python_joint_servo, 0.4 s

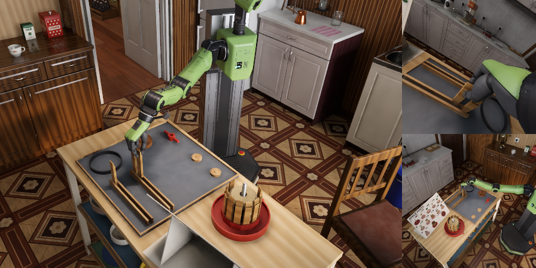R joints 71 44 36 -75 31, 605 -662 168, 12 1 -99, 40 -92 4, 0, tips 15 36 124, 16 58 125, 7 44 67, -10 41 60. Torso joints 605. Base. Camera 1725 -819 1093, -75 28 -59, 33 94 3
arm.servo_j([1.242, 0.763, 0.635, -1.302, 0.542])
arm.gripper.move(0.000)
arm.move_thumb(0.015, 0.036, 0.124)
arm.move_index(0.016, 0.058, 0.125)
arm.move_middle(0.007, 0.044, 0.067)
arm.move_ring(-0.010, 0.041, 0.060)
torso.move(0.605)
base.move(0.000, 0.000, 0.000)

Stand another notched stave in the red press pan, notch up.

arm.servo_j([1.140, 0.774, 0.886, -1.509, 0.729])
arm.gripper.move(0.001)
arm.move_thumb(0.016, 0.041, 0.123)
arm.move_index(0.017, 0.052, 0.124)
base.move(0.000, 0.000, -0.001)
